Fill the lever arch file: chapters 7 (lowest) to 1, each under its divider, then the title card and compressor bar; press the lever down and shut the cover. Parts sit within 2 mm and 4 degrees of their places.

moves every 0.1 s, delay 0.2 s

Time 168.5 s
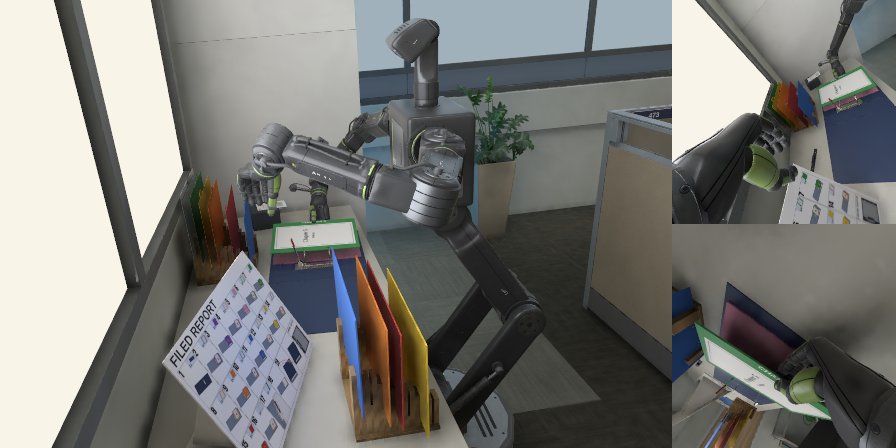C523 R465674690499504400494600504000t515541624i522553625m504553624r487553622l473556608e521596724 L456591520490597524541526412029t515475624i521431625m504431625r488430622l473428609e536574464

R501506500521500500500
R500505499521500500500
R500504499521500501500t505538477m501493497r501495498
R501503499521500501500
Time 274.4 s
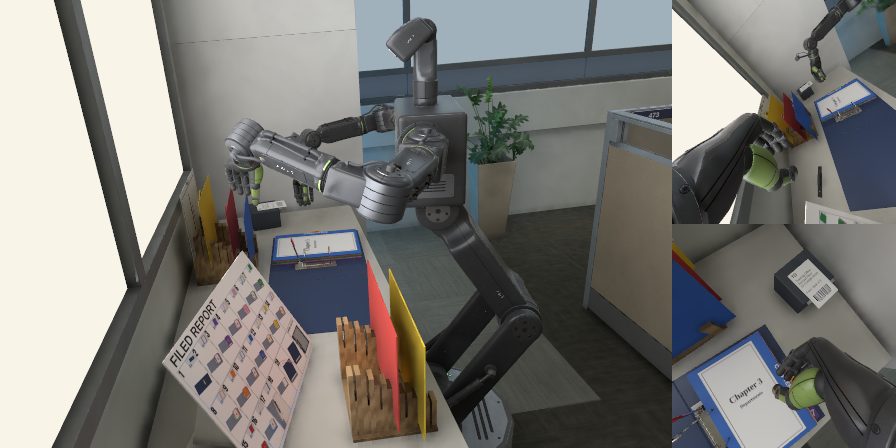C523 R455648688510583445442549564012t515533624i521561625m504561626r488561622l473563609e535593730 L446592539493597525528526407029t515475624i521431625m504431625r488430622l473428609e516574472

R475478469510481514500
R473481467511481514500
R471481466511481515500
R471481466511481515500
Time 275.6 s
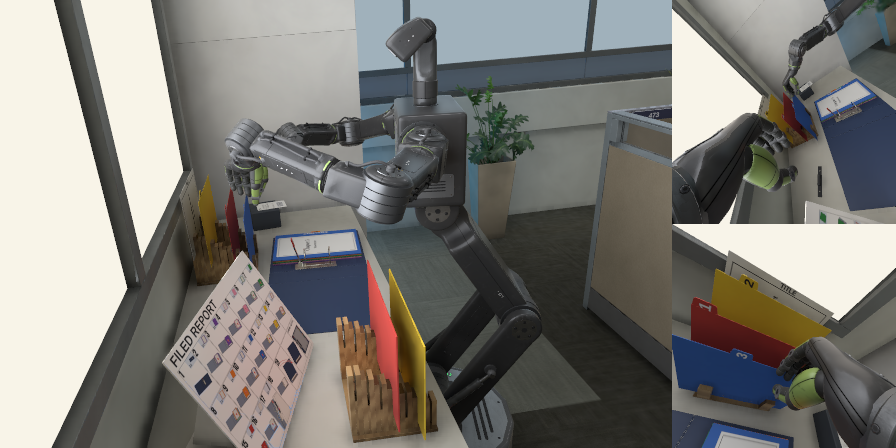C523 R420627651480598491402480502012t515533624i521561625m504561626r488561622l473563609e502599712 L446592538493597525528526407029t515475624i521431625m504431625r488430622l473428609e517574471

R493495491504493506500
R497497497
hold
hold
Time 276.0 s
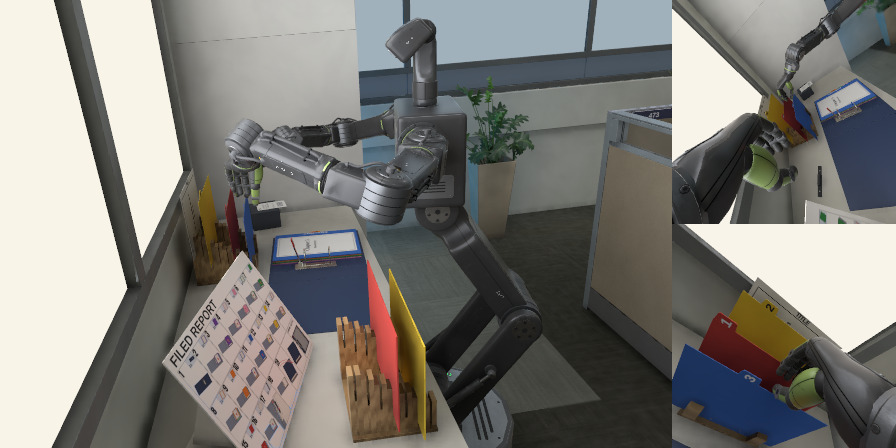C523 R414625644470595497406470486012t515533624i521561625m504561626r488561622l473563609e499599709 L446592538493597525528526407029t515475624i521431625m504431625r488430622l473428609e517574471

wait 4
R501500502
hold
hold
hold
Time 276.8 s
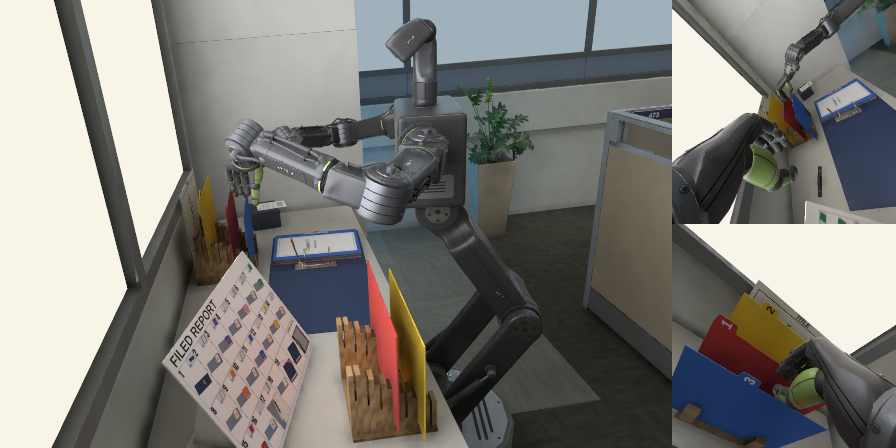C523 R414625645470595497406470487012t515533624i521561625m504561626r488561622l473563609e499599709 L446592538493597525528526407029t515475624i521431625m504431625r488430622l473428609e517574471

R502507502499500501500
R503515503
R503517503
R501514502
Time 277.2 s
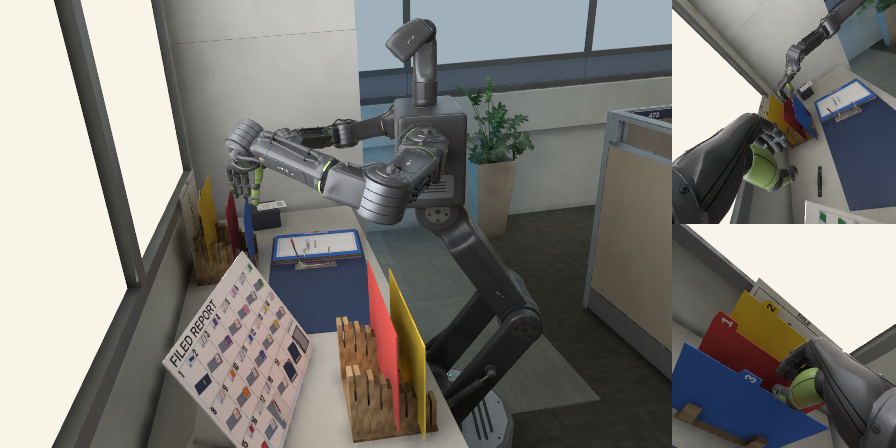C523 R414629645469595496406469487012t515533624i521561625m504561626r488561622l473563609e501601709 L446592538493597525528526407029t515475624i521431625m504431625r488430622l473428609e517574471

R501513501499500500500
R501512500
R501511500
R501510500
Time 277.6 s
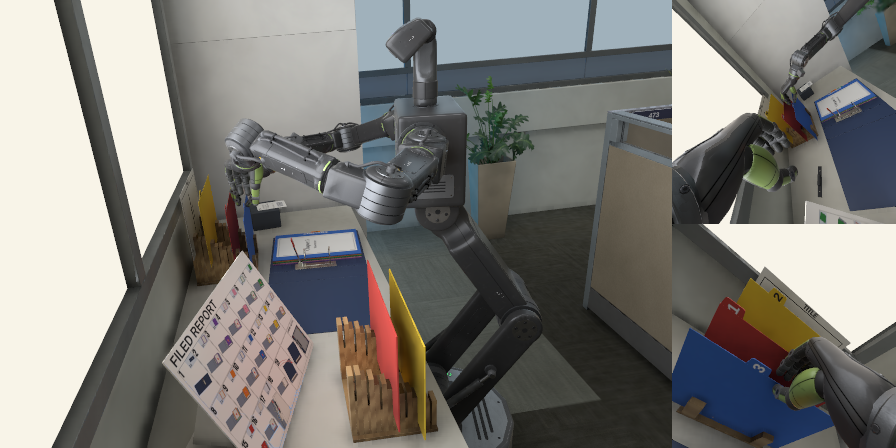C523 R414634645469595496406469487012t515533624i521561625m504561626r488561622l473563609e502604709 L446592538493597525528526407029t515475624i521431625m504431625r488430622l473428609e517574471

R501506501
hold
hold
Ri500495500m500494500r500495500l500496500
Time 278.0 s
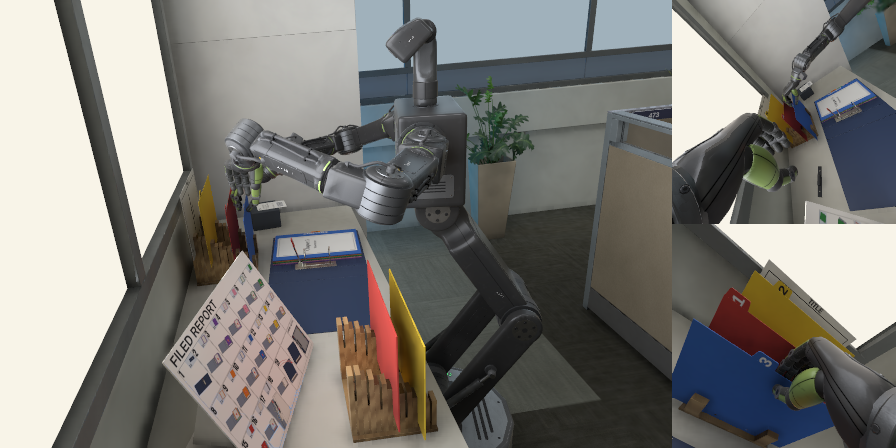C523 R414637645469595496406469487013t515533624i521561625m504561626r488561622l473563609e502605709 L446592538493597525528526407029t515475624i521431625m504431625r488430622l473428609e517574471

hold
Ri500495500m500494500r500495500l500496500
Ri500494500m500494499r500495500l500496500
Ri500494500r500495500l500496500
Rt501505499i500498499m501499499r500494500l500493500
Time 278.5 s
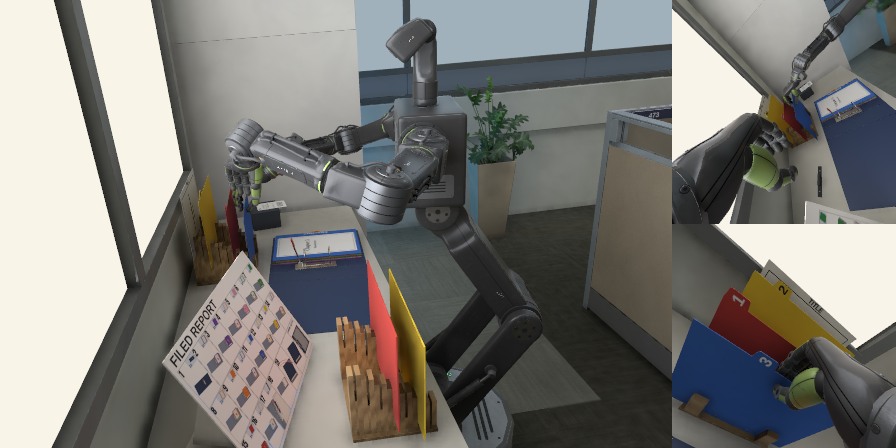C523 R414637645469595496406469487007t515533624i521556626m504554626r487556622l473558609e502605709 L446592538493597525528526407029t515475624i521431625m504431625r488430622l473428609e517574471

Rt502518494i499493496m501497498
Rt504531486i499488492m501494496
Rt505539479i499484491m500491495
Rt505536480r501493497l501497499
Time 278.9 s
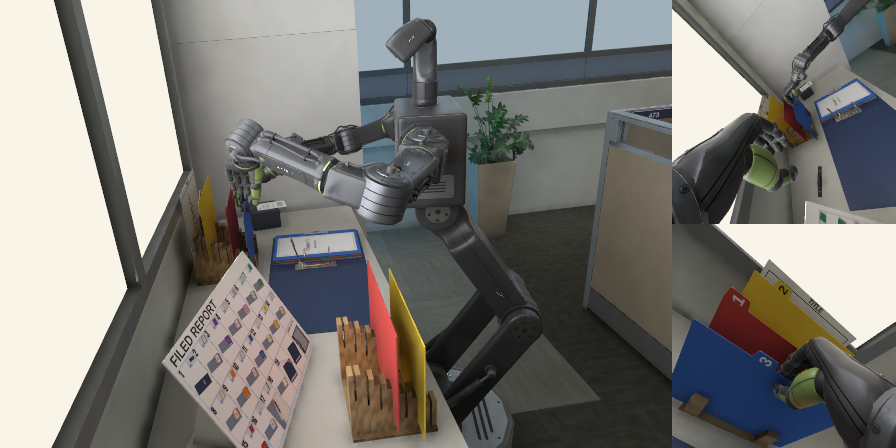C523 R414637645470595496406469487000t515536624i520549624m504550624r487550622l472553609e503605709 L446592538493597525528526407029t515475624i521431625m504431625r488430622l473428609e517574471

Rt505535481i499484492m501492496l501496499
hold
Rr502493497
R500495501l501496499
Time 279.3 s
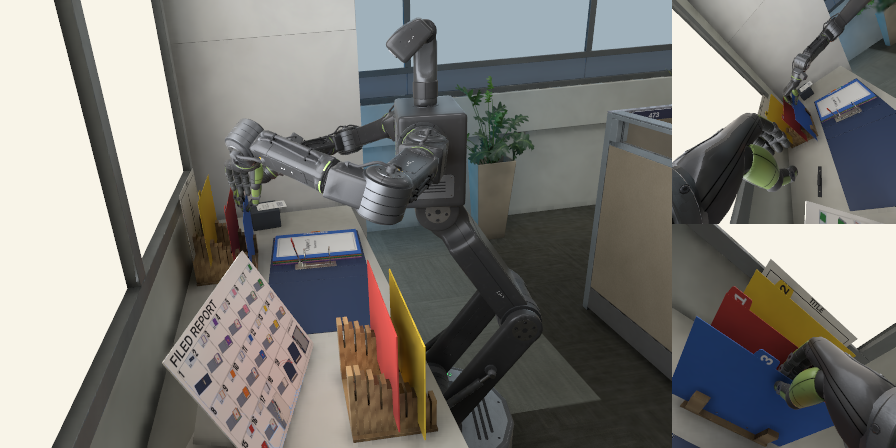C523 R415638645470595496406470486000t515538623i521549623m505549624r487549622l472552610e502605709 L446592538493597525528526407029t515475624i521431625m504431625r488430622l473428609e517574471

R500490501500500500500
R500480501501499498500
R500472501501498495500
R501463501501498492500e487472498
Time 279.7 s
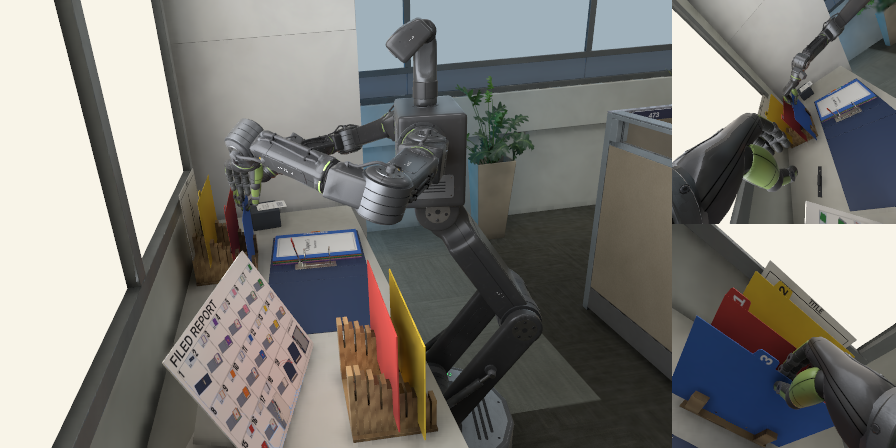C523 R414635645471596496406470485000t516538623i521549623m506549624r488549622l472552610e502603709 L446592538493597525528526407029t515475624i521431625m504431625r488430622l473428609e517574471

R502457502502497489500e485470495
R505458503502498488500e486471494
R507466503500501488500i498482490
R507477504499503491500
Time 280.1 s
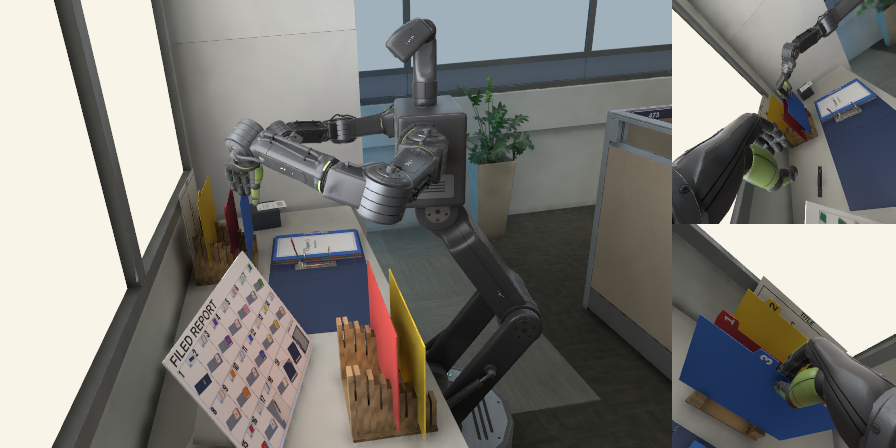C523 R415619646484599497403484480000t516539623i521550624m506549623r488547621l473549609e496591708 L446592538493597525528526407029t515475624i521431625m504431625r488430622l473428609e517574471

R506485503499503494500
R504493503500502497500
hold
hold
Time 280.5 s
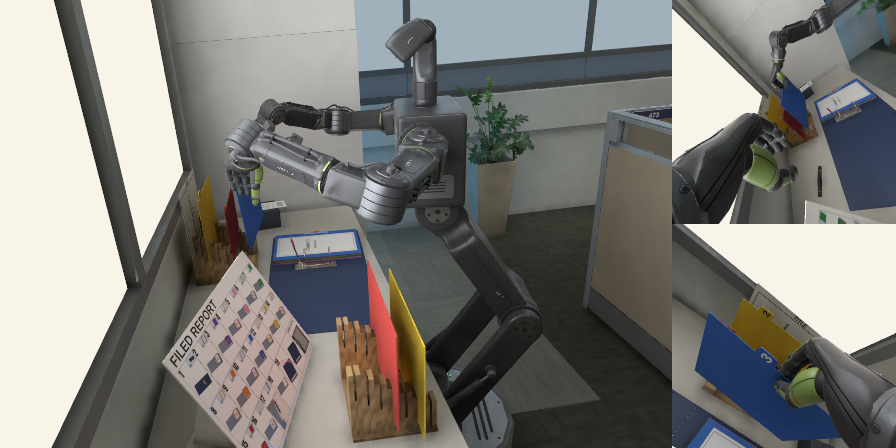C523 R418611647496600496401495484000t516539623i521550624m506548623r488546621l473549609e494587707 L446592538493597525528526407029t515475624i521431625m504431625r488430622l473428609e517574471

hold
Rt503534481r500498499
hold
hold
R503499504499502498500
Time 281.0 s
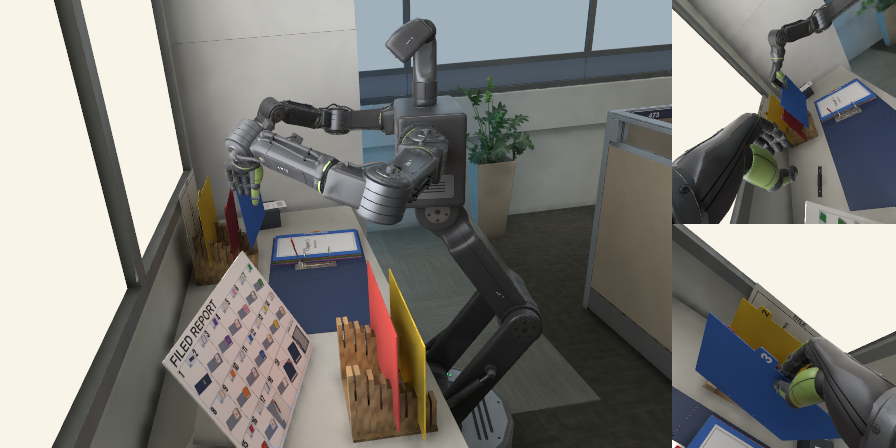C523 R418611647496600497401495484000t516539623i521550624m506548623r488546621l473549609e494587707 L446592538493597525528526407029t515475624i521431625m504431625r488430622l473428609e517574471

R504500507498505496500
R506502513496509493500
R509503518495512491500
R511505523494515488500
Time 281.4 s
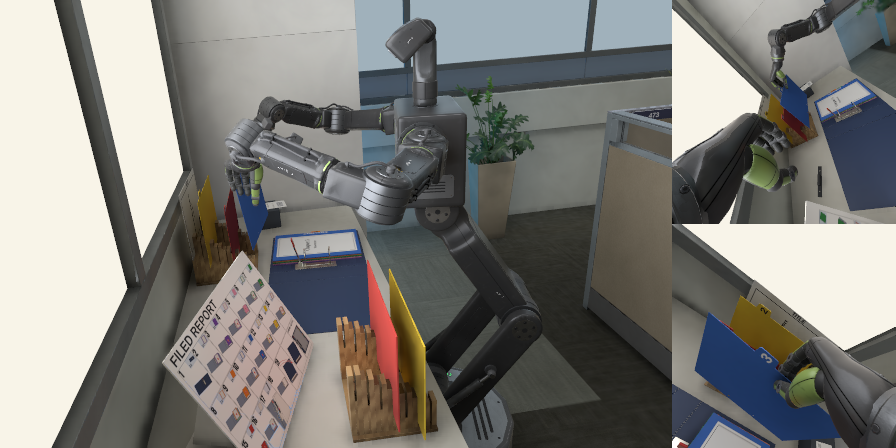C523 R419611649500600494401499489000t516539623i521550624m506548623r488546621l473549609e495587708 L446592538493597525528526407029t515475624i521431625m504431625r488430622l473428609e517574471

R513506527492518486500
R514506529491520485500
R515506529492520484500
R515507529492520484500t503533482i498480489r500499499
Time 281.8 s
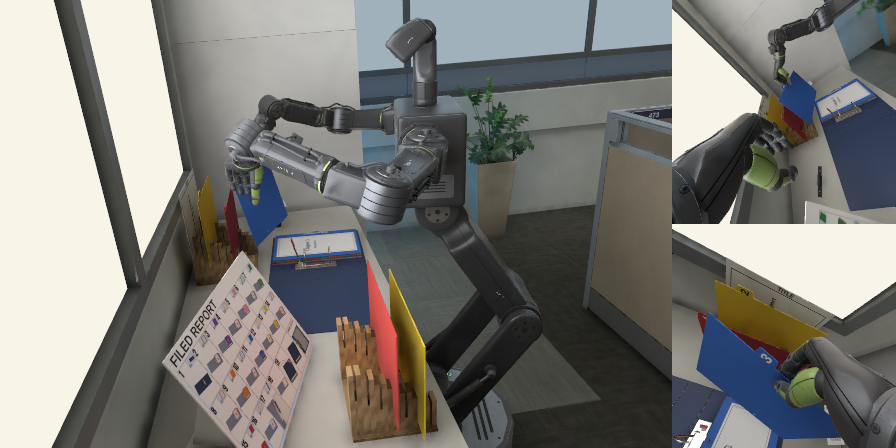C523 R425614658515597481402518512000t516539623i521550624m506548623r488546621l473549609e499587711 L446592538493597525528526407029t515475624i521431625m504431625r488430622l473428609e517574471

R515507529492520484500
R515507529492519484500
R515507529492519485500r501497499
R516509529491520485500
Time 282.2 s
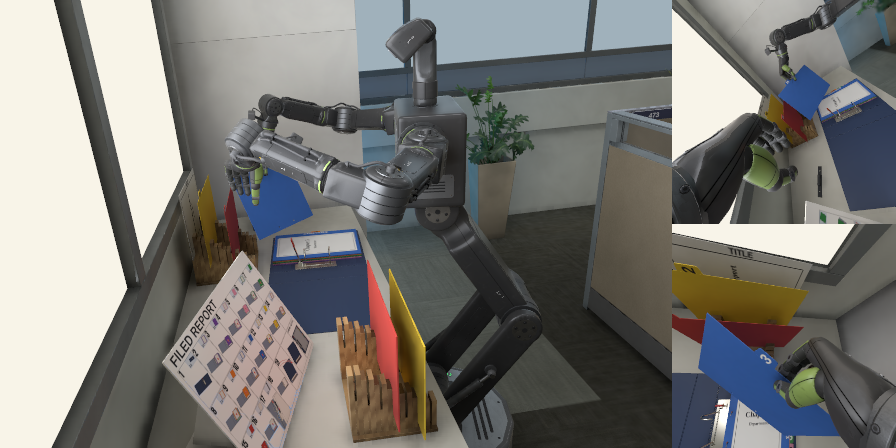C523 R431617670529588463417542536000t516539623i521550624m506548623r487546621l473549609e503588715 L446592538493597525528526407029t515475624i521431625m504431625r488430622l473428609e517574471

R518512528490519485500e515502511
R521518526488518486500
R523524524486518487500r500499499
R526531522484517489500
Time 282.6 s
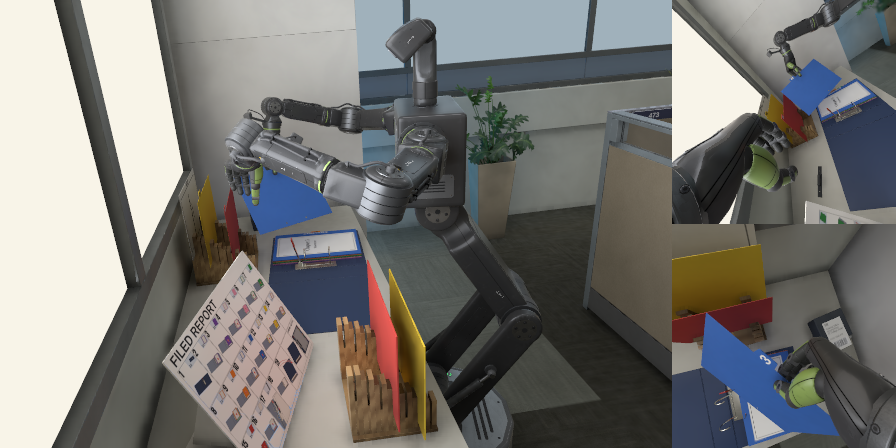C523 R440623682533571438445568549000t516539623i521550624m506548623r488546621l473549609e510590720 L446592538493597525528526407029t515475624i521431625m504431625r488430622l473428609e517574471

R529536520482516491500
R531540519481515491500t502533482r501497499
R531541518481515492500
R530542516481515492500
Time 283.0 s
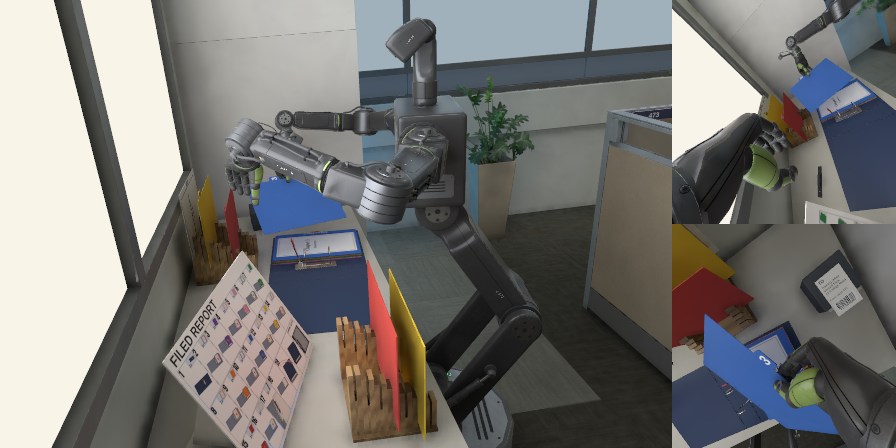C523 R450635689525551418464584541000t516539623i521550624m506548623r487547621l473549609e525595727 L446592539493597525528526407029t515475624i521431625m504431625r488430622l473428609e517574471

R529541514482514493500
R524538509485512494500
R519535504489509495500r500499499
R513529498493505497500e503509498
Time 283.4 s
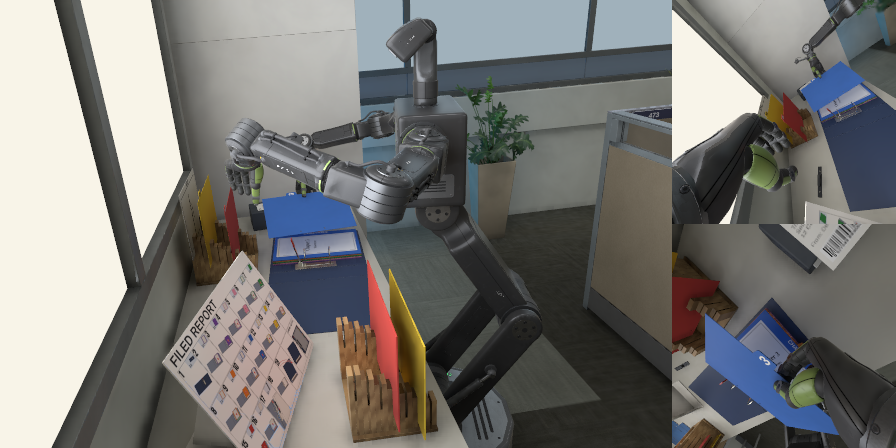C523 R461652695510524403481596521000t516539623i521550624m506548623r488546621l473549609e537599729 L446592539493597525528526407029t515475624i521431625m504431625r488430622l473428609e517574472

R508522495497502499500
R503514495499501500500r501497499
R502509496
hold
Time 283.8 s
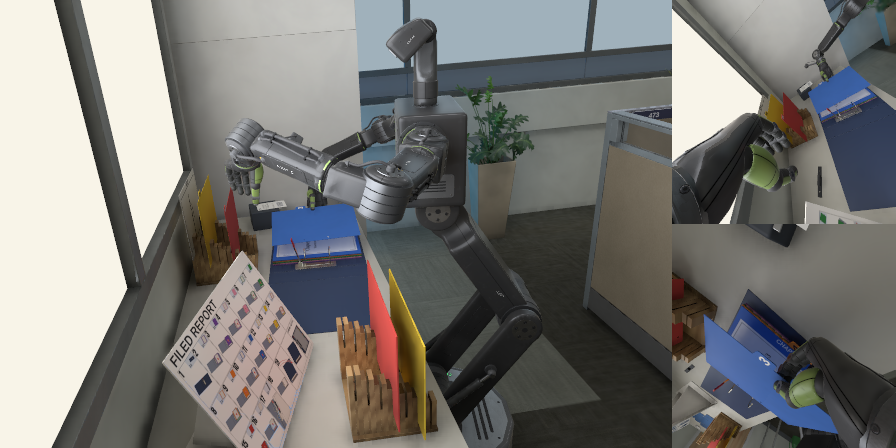C523 R465664694504514401486598513000t516539623i521550624m506548623r488547621l473549609e537603728 L446592539493597525528526407029t515475624i521431625m504431625r488430622l473428609e516574472

R501500499
hold
hold
hold
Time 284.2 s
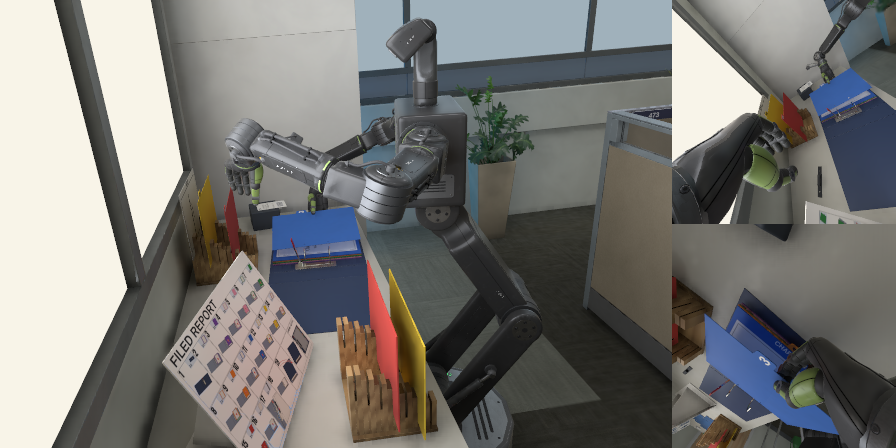C523 R465666693503514401486598514000t516539623i521550624m506548623r488546621l473549609e537603728 L446592539493597525528526407029t515475624i521431625m504431625r488430622l473428609e516574472

hold
R501498498
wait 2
Ri498480488r500498499
hold
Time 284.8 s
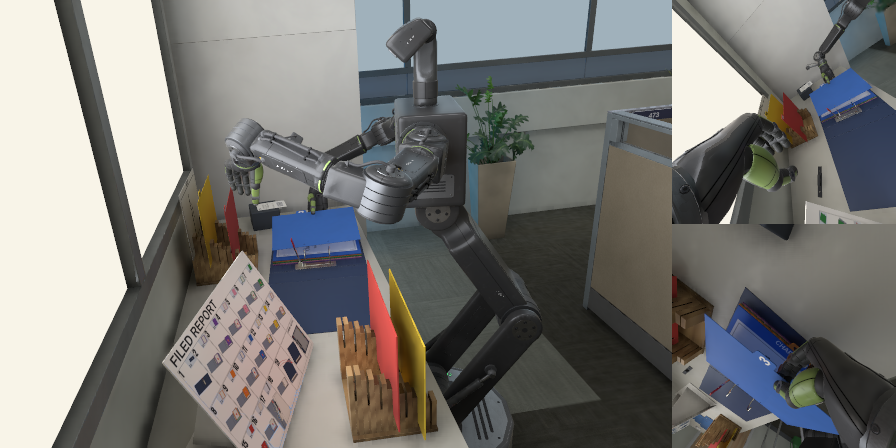C523 R465666693504514401486598514000t516539623i521550624m506548623r488546621l473549609e537603728 L446592539493597525528526407029t515475624i521431625m504431625r488430622l473428609e516574472

hold
hold
Rr500499500
hold
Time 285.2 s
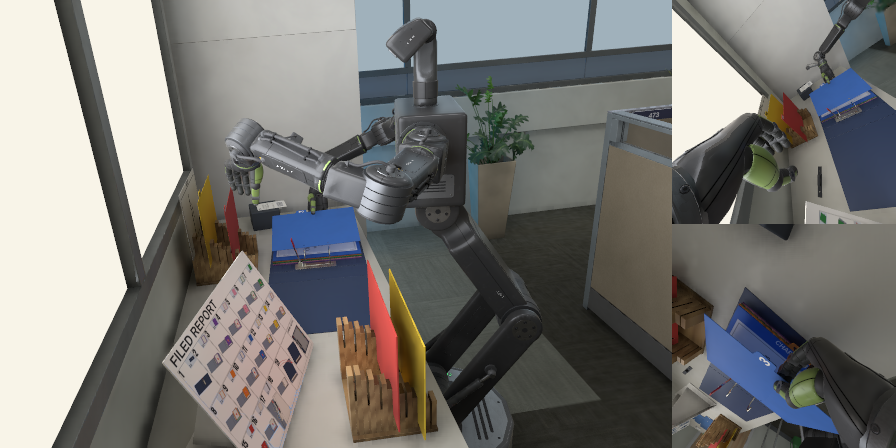C523 R465666693504514401486598514000t516539623i521549623m506548623r488546621l473549609e537603728 L446592539493597525528526407029t515475624i521431625m504431625r488430622l473428609e516574472

hold
hold
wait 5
R501501499497500500500
R502504498494499501500
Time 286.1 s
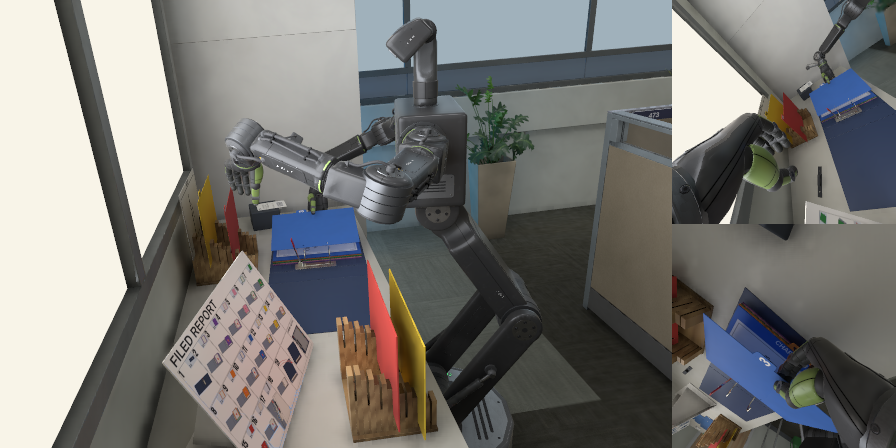C523 R465666693504514401486598514000t516539623i521549623m506548623r488547622l473549609e537603728 L446592539493597525528526407029t515475624i521431625m504431625r488430622l473428609e516574472

R503505494495499501500
R502504491497500501500
R502504491
R502505493
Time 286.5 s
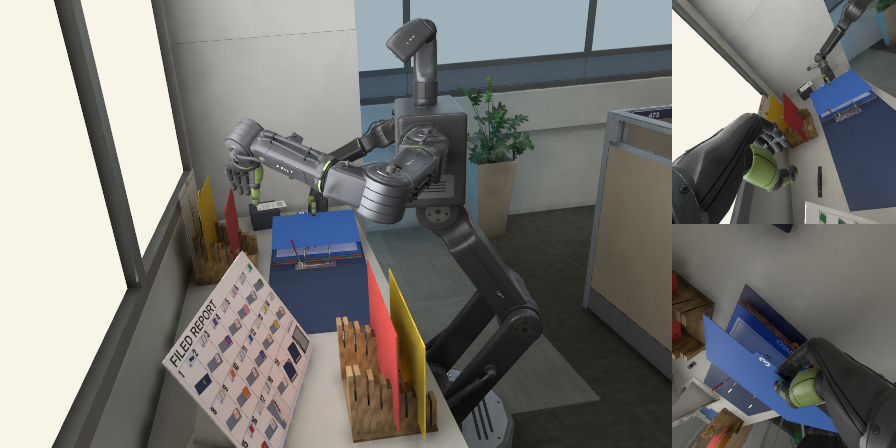C523 R466667691504508400485599508000t516539623i521549623m506548623r488547622l473549609e537606727 L446592539493597525528526407029t515475624i521431625m504431625r488430622l473428609e516574472

R501506497
R501508500
R501509502
R501508501501500500500
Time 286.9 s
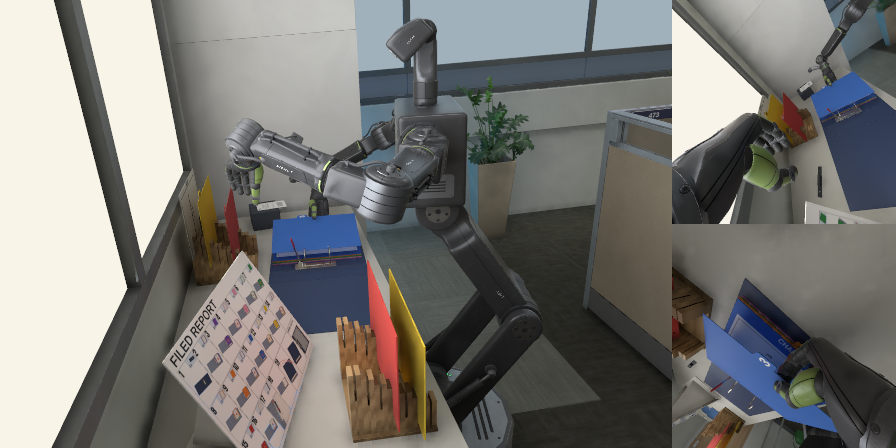C523 R466670689504508400484599507000t516539623i521549623m506548623r488547622l473549609e536608726 L446592539493597525528526407029t515475624i521431625m504431625r488430622l473428609e516574472

R501505500506500500500
R501502500511500500500
R500501500516500501500
R500502500520500502500
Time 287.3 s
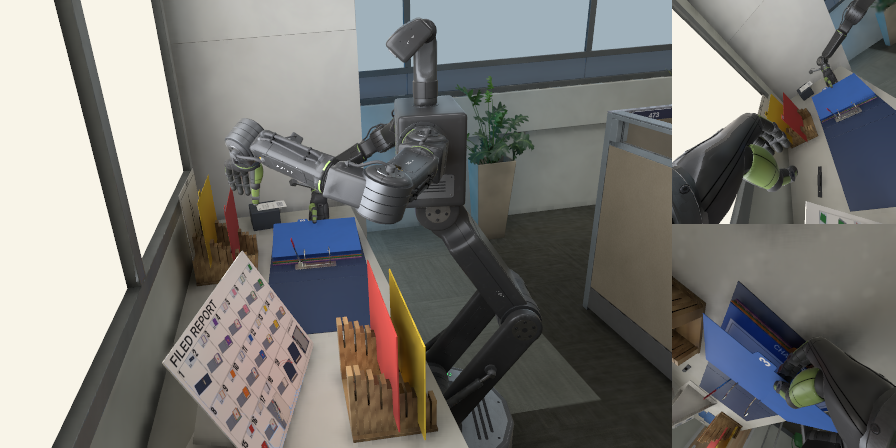C523 R466674690504513401485598513000t516539623i521549623m506548623r488547622l473549609e536607726 L446592539493597525528526407029t515475624i521431625m504431625r488430622l473428609e516574472

R501502499521500502500
R501502498521500501500
R500502498518500501500t502533482i498479488r501497498
R500502498514500501500
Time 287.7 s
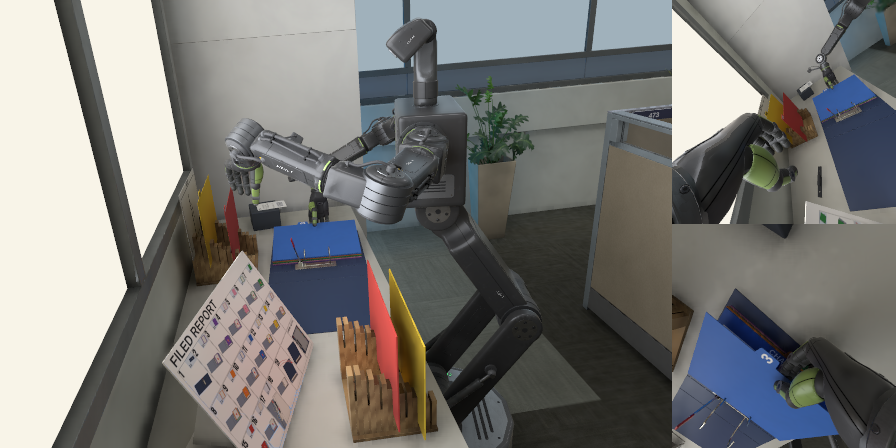C523 R466676690504545411483589543000t516539623i521550624m506549624r487547622l473549609e538601729 L446592539493597525528526407029t515475624i521431625m504431625r488430622l473428609e516574472

R501501499508500500500
R501500500503500500500t502532483l502497499
hold
Rt501532483r501495497
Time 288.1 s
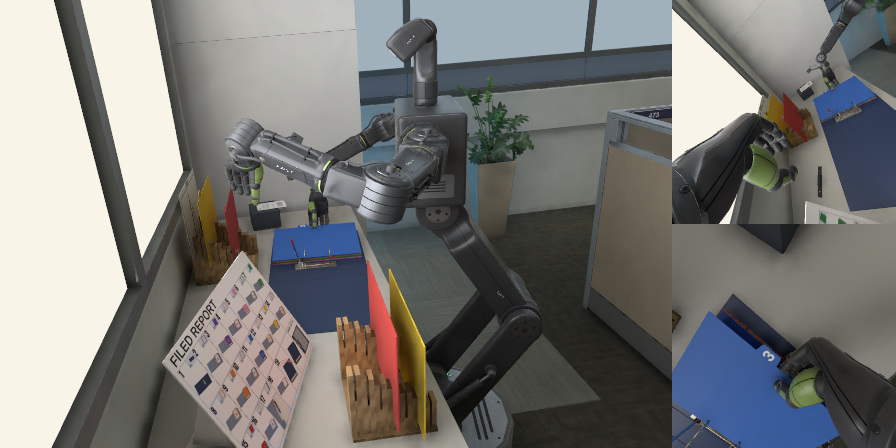C523 R466678690503556417482582554000t516539623i521550624m506549624r488548622l473551610e538600729 L446592539493597525528526407029t515475624i521431625m504431625r488430622l473428609e516574472

hold
hold
hold
R501500500l503496498
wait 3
R502499500501501499500
R504499501t500525489i498483491m499494497r501496498l502498499
R503500501501501500500t500509497i499494498m500498499r500499499l501499500
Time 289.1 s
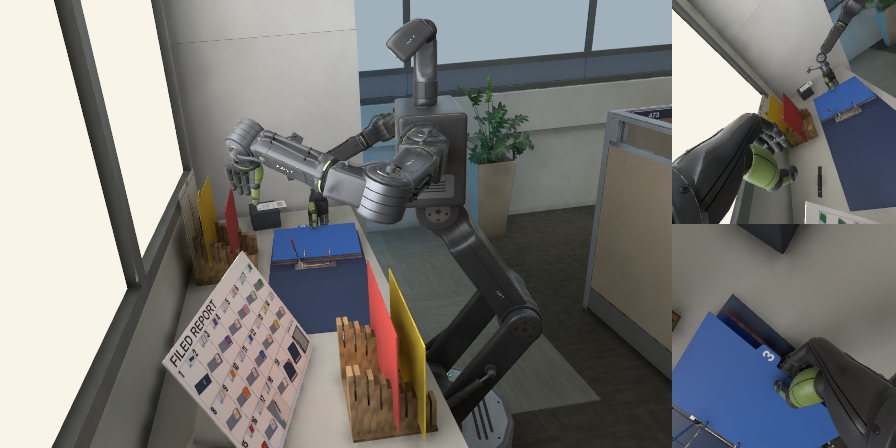C523 R466678690503555417482582554000t516539623i521550624m506549624r488548622l473551609e538600729 L446592539493597525528526407029t515475624i521431625m504431625r488430622l473428609e516574472

R502500500t500499500i500501500m500501500r500501500l500501500
Rt500497500i500503500m501503500r500503500l500502500
Rt500496500i500504500m501505500r500505500l500504500
Rm501504500r500504500l501502499
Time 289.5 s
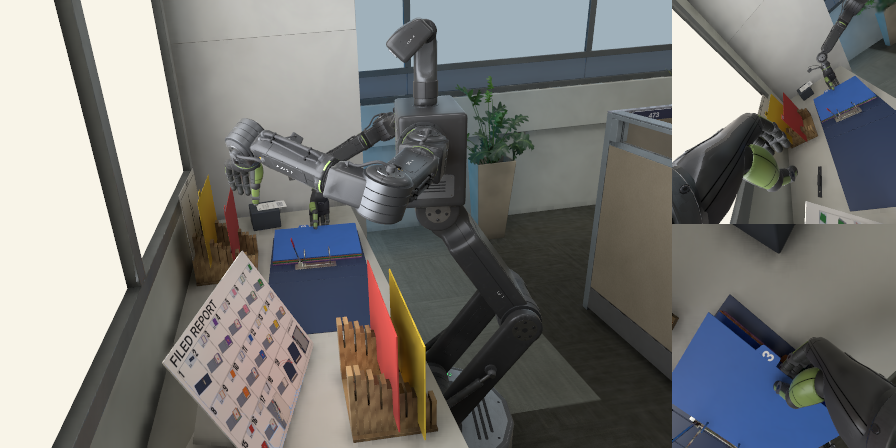C523 R466678690501556417483582555000t516537623i521553624m505551624r487549622l473553610e539599730 L446592539493597525528526407029t515475624i521431625m504431625r488430622l473428609e516574472

Ri500502500l500503500
Rt500500499m500504501
R500498503t500501500
R500493519502500500500m500504501
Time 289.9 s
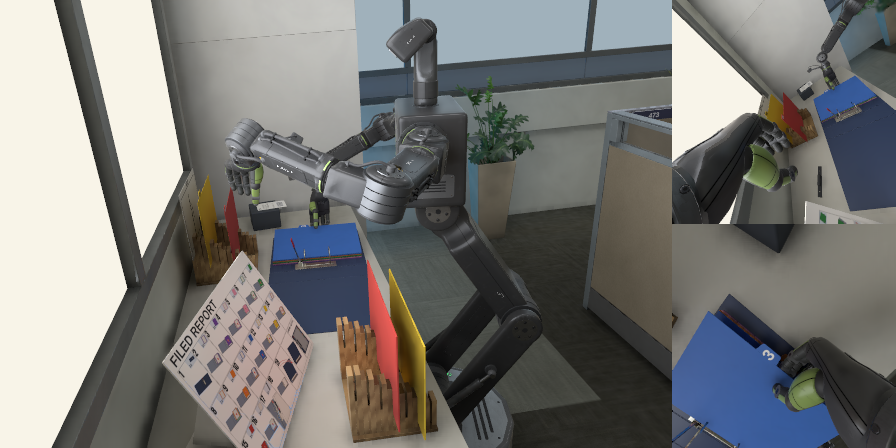C523 R466678690502556417483582555004t516534623i521555624m506552623r487553622l473556610e539599730 L446592539493597525528526407029t515475624i521431625m504431625r488430622l473428609e516574472

R499486534505500500500
R499477526505499501500m501500500
R498470506505497503500t500499500i500501500m500502500r500507500l500506500
R495465491506494505500t499499501i500503501m499503501
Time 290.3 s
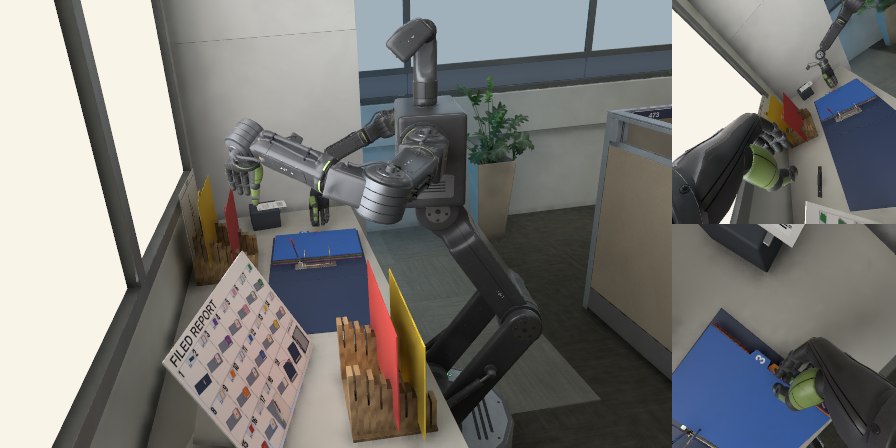C523 R466671700502561421482578560006t516535623i521556624m507556624r487553622l473557610e541595731 L446592539493597525528526407029t515475624i521431625m504431625r488430622l473428609e516574472

R491463481508490507500m498504501r500506500
R487465472509486510500t499499501i500503501l499502499
R485468465510483512500e488498498
R483470460511482513500m499501500
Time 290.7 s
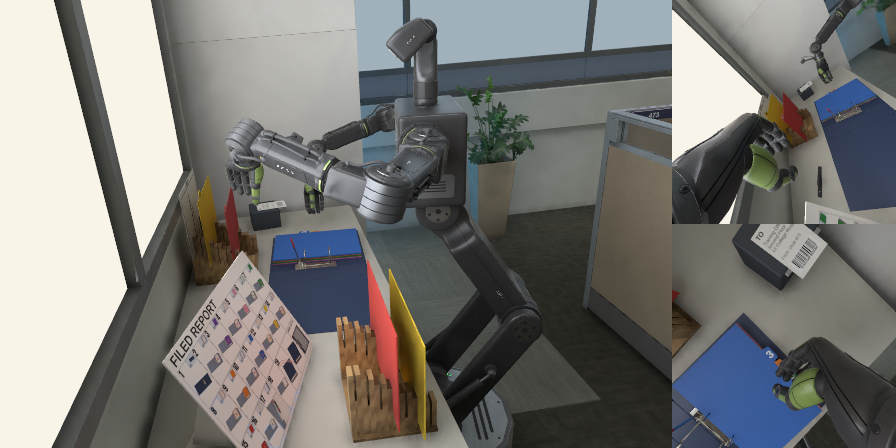C523 R462657691507571430463567564011t515534624i521559625m505560625r487560622l473562609e541592732 L446592539493597525528526407029t515475624i521431625m504431625r488430622l473428609e516574472

R482471458511481514500i500501500
R481473454511481515500
R480473451511481515500
R478473448511482514500
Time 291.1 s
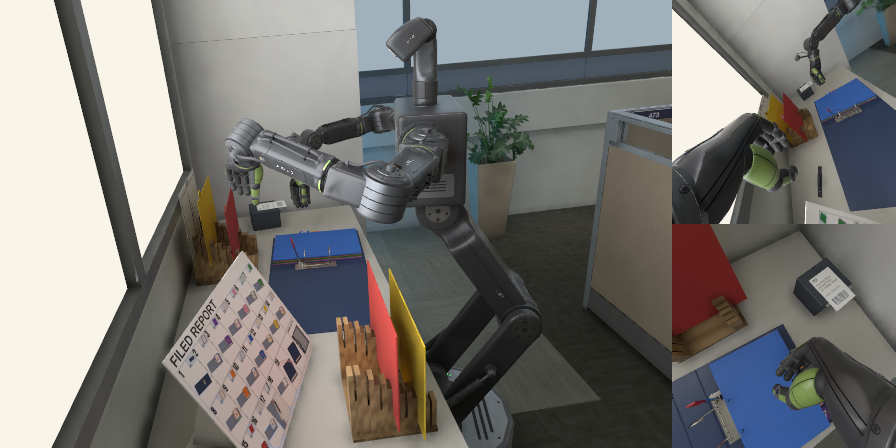C523 R454647676508583444437548561012t515533625i521560625m504560625r487560622l472563609e531594729 L446592539493597525528526407029t515475624i521431625m504431625r488430622l473428609e516574472

R477474447510482514500
R477475446510481515500e455508472
R478476445511481515500e455503470
R480477446511482514500e457501467
